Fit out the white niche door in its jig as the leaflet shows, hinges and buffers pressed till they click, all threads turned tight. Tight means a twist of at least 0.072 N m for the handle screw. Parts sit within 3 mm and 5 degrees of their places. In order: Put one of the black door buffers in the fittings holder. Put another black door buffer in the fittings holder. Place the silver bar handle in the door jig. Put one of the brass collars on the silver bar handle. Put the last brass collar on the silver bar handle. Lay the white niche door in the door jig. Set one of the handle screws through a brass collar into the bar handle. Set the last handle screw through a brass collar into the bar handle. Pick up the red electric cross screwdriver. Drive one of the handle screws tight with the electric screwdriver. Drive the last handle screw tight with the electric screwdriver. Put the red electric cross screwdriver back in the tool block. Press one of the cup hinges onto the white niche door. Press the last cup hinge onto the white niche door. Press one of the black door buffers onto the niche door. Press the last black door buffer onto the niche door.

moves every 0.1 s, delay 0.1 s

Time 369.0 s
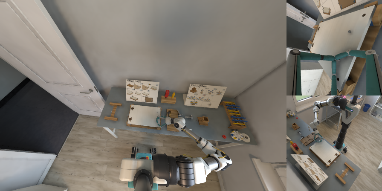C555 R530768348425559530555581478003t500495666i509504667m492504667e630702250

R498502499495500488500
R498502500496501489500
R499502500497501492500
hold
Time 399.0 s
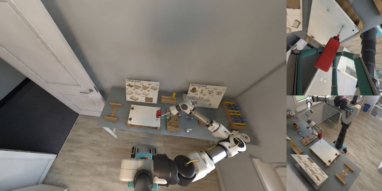C555 R536728341427568492512501401025t500455697i504504697m495504696e636670269

Rt500545488i485471485
hold
hold
hold
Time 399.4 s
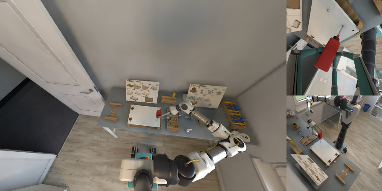C555 R536729341427568492512501401025t500455697i504504697m495504696e636670269

hold
hold
hold
R499504498
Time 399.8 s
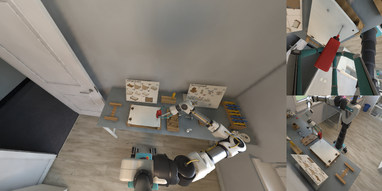C555 R536729341427568492512501401025t500455697i504504697m495504696e636670269

hold
hold
hold
hold
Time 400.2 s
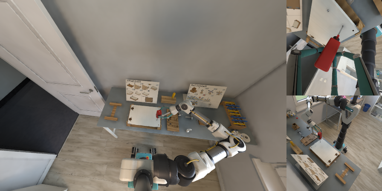C555 R536729341427568492512501401025t500455697i504504697m495504696e636670269

hold
hold
Ri486471486m515471487
hold
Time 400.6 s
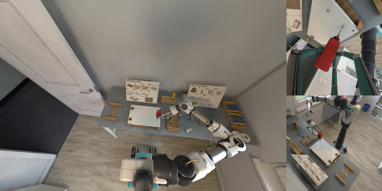C555 R536729341427568492512501401025t500455697i504504697m495504696e636670269

hold
R498504497
hold
hold
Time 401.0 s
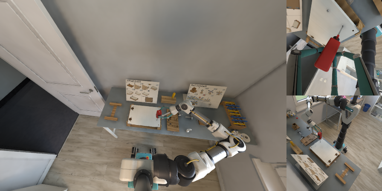C555 R536729341427568492512501401025t500455697i504504697m495504696e636670269

hold
hold
hold
R498503498
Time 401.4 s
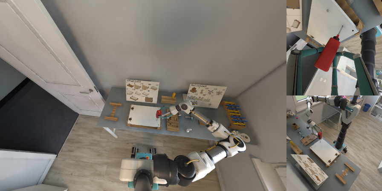C555 R536729341427568492512501401025t500455697i504504697m496504696e636670270

hold
hold
Rm511470489
hold
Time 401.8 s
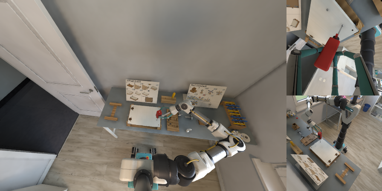C555 R536729341428568490514501401026t500455697i507504697m499505695e635670270

Rt500544489i485472487m507471491
R499504500500501500500t500540490i488474489m504474493
R500503500500498500500t500538491i490476490m502475494
R500502501499495500500t500536492i491477491m501477495
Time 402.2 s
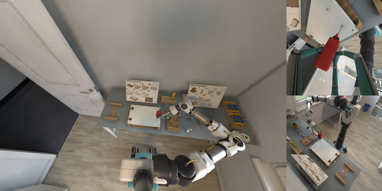C555 R536729341428568490515501401026t500455697i506504697m498505695e635670271

R501501502499493499500t500535493i492478492m500478496
R500499501499493499500t500534493
R500495500t500533494i493479493m500479496
R500491501499500499500t500532494
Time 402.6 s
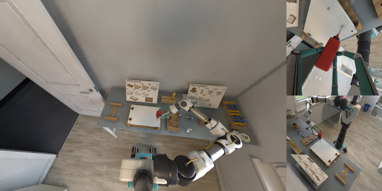C555 R536728341429568483523500403026t500455697i506504697m497505696e634671274

R501487505499505497500
R503486512499511495500
R506489520498517491500
R509492529496523488500
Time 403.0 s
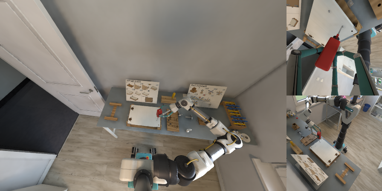C555 R537726343431571487516498401026t500455697i506504698m497505697e634670274

R511492538495529485500
R513492546495535483500e496490512
R514491552495540482500e493489518
R515491554497543484500
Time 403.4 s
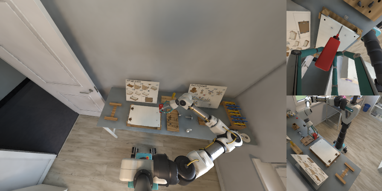C555 R543724360445583507475492403026t500455697i506504698m497505697e632666278

R516491556500546487500
R516491556503547490500
R516492556506548492500
R515493556509547495500
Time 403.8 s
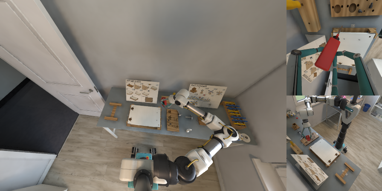C555 R551723381467589531429498429026t500455697i506504698m497505697e629666285

R515493557511547497500
R516494556514546501500
R515495555517544504500e484517519
R514496551518540506500e484519517
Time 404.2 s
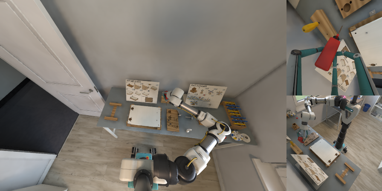C555 R558721401491584554403505475026t500455697i506504698m497505697e623670292

R512496546518536506500
R510497537516530505500
R508497530513524504500
R505500520509517502500
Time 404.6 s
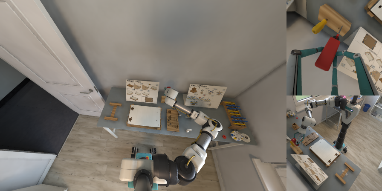C555 R564720417508572569401500512026t500455697i506504698m497505697e617676298

R503504512506511501500
R500505505
hold
R499499499
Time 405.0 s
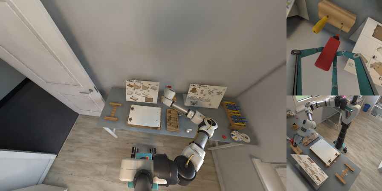C555 R565721420514569571402498522026t500455697i506504698m497505697e615679300

hold
hold
R499503499500500498500
R499508499501500497500
R499511499
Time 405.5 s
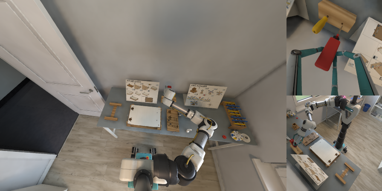C555 R565722420515569571402499522026t500455697i506504698m497505697e614680301

R499510499
R499509499500500499500
R499511498
R498518498
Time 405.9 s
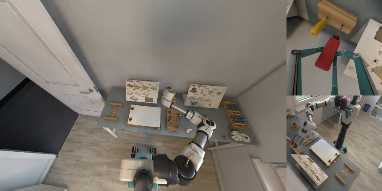C555 R565726421516568571402500522026t500455697i506504698m497505697e614682300

R499526498
R499530498
R499530499e498511497
R499524499
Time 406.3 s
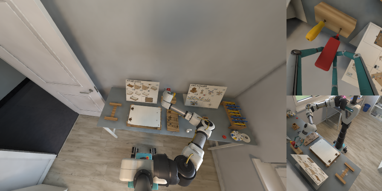C555 R565734420516568571402500522026t500455697i506504698m497505697e613685300

R498516499t500523496i494485494m504492497
R498508498t500508499i498495498m500495499
Rt500499500i501500500m499500500
Rt500498500i501500500m498500500
